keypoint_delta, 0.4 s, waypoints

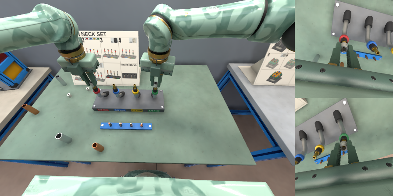R 35 323 312, 0 100 1, 97 0 -23, 17. L -235 322 316, 0 100 0, 100 0 -3, 16. Base. Camera 509, 0 81 59, 100 0 0

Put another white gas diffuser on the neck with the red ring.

R500512500516500497484500505 L500512500484499500515499499
